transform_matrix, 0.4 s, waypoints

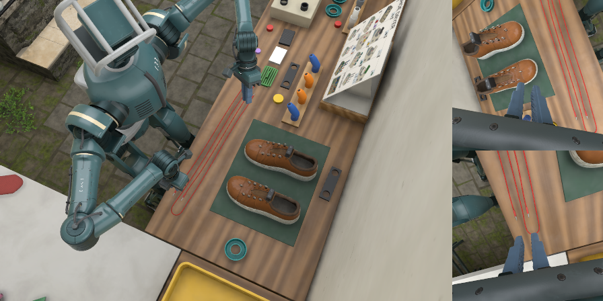R 299 -214 153, 0 0 -100, 100 -7 0, 14. L 409 148 273, 20 -37 -91, -76 52 -38, 13. Base. Camera 676 -530 1392, -20 38 -90, 90 43 -2
right matrix: 0.075 0.997 0.001 0.299 0.997 -0.075 0.001 -0.214 0.001 0.001 -1.000 0.153; gripper: 0.014
left matrix: -0.615 -0.762 0.203 0.409 -0.770 0.523 -0.366 0.148 0.172 -0.381 -0.908 0.273; gripper: 0.013
base: 0.000 0.000 0.000

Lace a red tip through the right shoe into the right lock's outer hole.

right matrix: 0.051 0.998 -0.027 0.282 0.999 -0.051 -0.003 -0.216 -0.004 -0.027 -1.000 0.130
left matrix: -0.261 -0.918 0.297 0.466 -0.855 0.077 -0.513 0.203 0.449 -0.388 -0.805 0.183
